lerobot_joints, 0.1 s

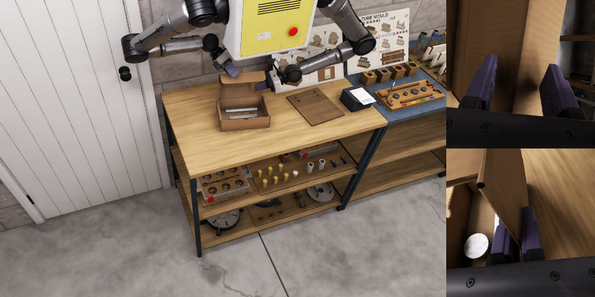R joints -4 51 -77 119 26 2 -20, 118 -63 139, 18 92 -34, 98 -19 1, 8. L joints 41 43 -95 132 78 -59 -10, 139 59 224, -57 -47 -67, -80 16 57, 50. Torso joints 756. Base. Camera -1050 548 1153, 62 -23 -75, -34 -94 1
{"right_j1.pos": -4.0, "right_j2.pos": 51.4, "right_j3.pos": -76.9, "right_j4.pos": 119.5, "right_j5.pos": 25.7, "right_j6.pos": 1.9, "right_j7.pos": -19.6, "right_grip.pos": 8, "left_j1.pos": 41.1, "left_j2.pos": 42.5, "left_j3.pos": -94.6, "left_j4.pos": 132.3, "left_j5.pos": 78.4, "left_j6.pos": -58.8, "left_j7.pos": -10.4, "left_grip.pos": 53, "t1.pos": 755.9, "forward.pos": 0.0, "left.pos": 0.0, "turn_left.pos": 0.0}

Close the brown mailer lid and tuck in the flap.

{"right_j1.pos": -4.9, "right_j2.pos": 51.2, "right_j3.pos": -75.7, "right_j4.pos": 119.5, "right_j5.pos": 26.2, "right_j6.pos": 1.6, "right_j7.pos": -19.2, "right_grip.pos": 0, "left_j1.pos": 40.2, "left_j2.pos": 42.4, "left_j3.pos": -95.2, "left_j4.pos": 130.9, "left_j5.pos": 77.9, "left_j6.pos": -58.3, "left_j7.pos": -11.3, "left_grip.pos": 53, "t1.pos": 755.7, "forward.pos": 0.0, "left.pos": -0.2, "turn_left.pos": 0.0}
